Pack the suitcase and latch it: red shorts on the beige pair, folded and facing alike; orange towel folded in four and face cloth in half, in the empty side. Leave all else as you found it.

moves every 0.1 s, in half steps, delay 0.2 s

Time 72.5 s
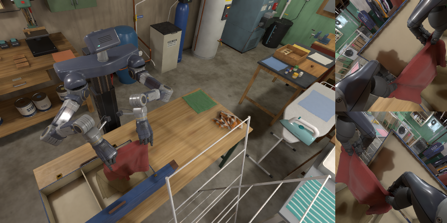C547 R447714358500600500582500442002t515533624i521550626m502550626r487548622l472587610e366709389 L482714384500600500465500594000t517465624i521450626m503451626r487453622l472413610e511697469

R496516474 L500516478
R505526483 L507526485
R510532486 L512532488
R509532484 L514532487
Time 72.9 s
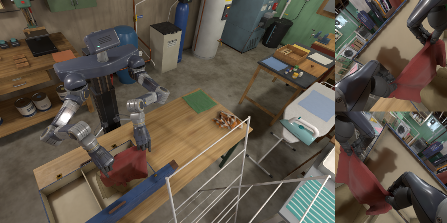C547 R445716350500600500581500442002t515533624i521550626m502550626r487548622l472587610e366710389 L480716377500600500465500594000t517465624i521449626m503451626r487453622l472413610e506697465

R507534485 L512532488
R508534486 L510532488
R507530491 L509532492
R505530495 L510530496
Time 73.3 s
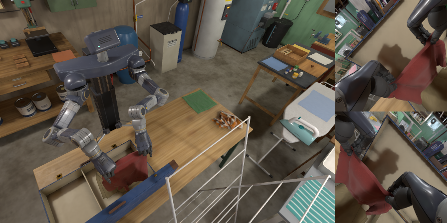C547 R447723346500600500581500442002t515533624i521550626m502550626r487548622l472587610e367714390 L482723373499600500466500594000t517465624i521449626m503451626r487453622l472413610e505701464

R506528497 L510528498
R506528497 L508528501
R506528497 L508530501
R505528495 L510528496e500508502
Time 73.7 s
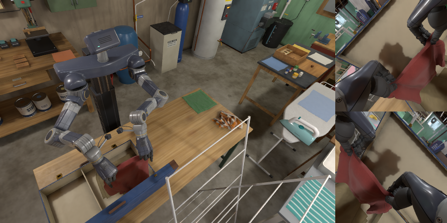C547 R448730344500600500581500442002t515533624i521550626m502550626r487548622l472587610e367718390 L483730370500600500466500594000t517465624i521450626m503451626r487453622l472413610e505704464

R509522490 L513520492
R514514485 L518512487
R515510483 L520510484
R517510481 L520510484
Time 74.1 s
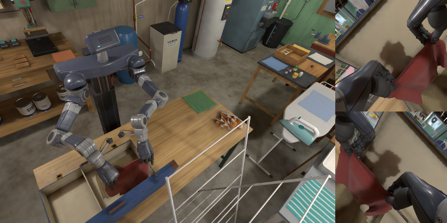C547 R450736342500600500581500442002t515533624i521550626m502550626r487548622l472587610e368721391 L484736369500600500465500594000t517465624i521450626m503451626r487453622l472413610e504706465

R517508481 L520510484
R515508483 L518508485
R509504490 L511504494
L506498501
